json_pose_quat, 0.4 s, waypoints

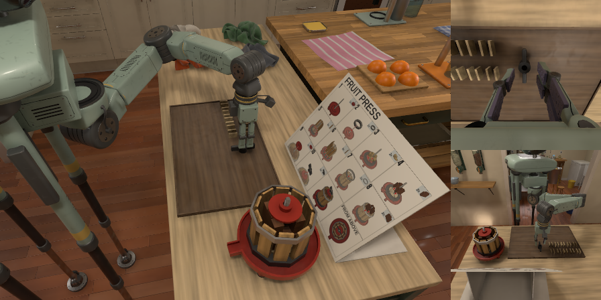R 642 -108 72, 0 0 -100, -25 -97 0, 43. Base. Camera 301 -699 702, 30 64 -71, 91 -42 0
{"arm": {"position": [0.642, -0.108, 0.072], "rotation": [0.002, 0.992, -0.128, 0.002], "gripper": 0.043}, "base": [0.000, 0.000, 0.000]}

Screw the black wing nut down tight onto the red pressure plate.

{"arm": {"position": [0.643, -0.105, 0.034], "rotation": [-0.001, 0.992, -0.128, 0.001]}}
